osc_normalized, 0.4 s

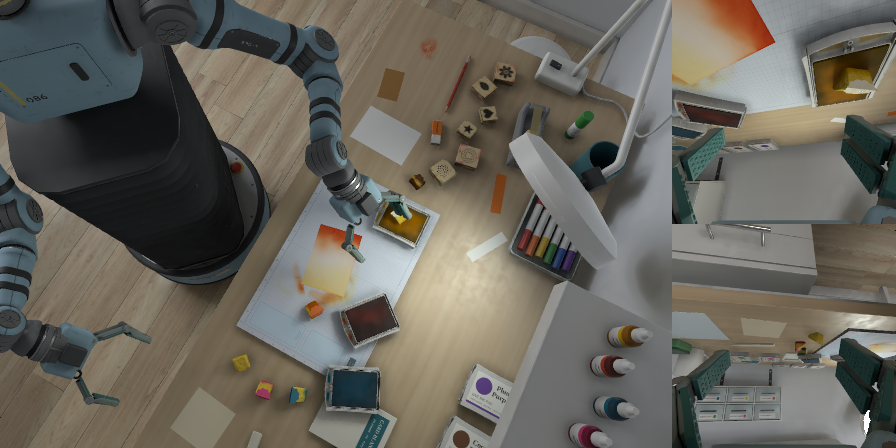R 550 -58 99, 47 61 -64, -79 61 -1, 112. L 439 484 93, 59 35 -73, -50 87 1, 120. Camera 664 313 1087, -27 8 -96, 29 96 0

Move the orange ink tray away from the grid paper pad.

[0.000, 0.000, 0.000, 0.000, 0.000, 0.000, -0.86, 0.384, -0.300, 0.030, -0.027, 0.062, -0.439, -1.00]
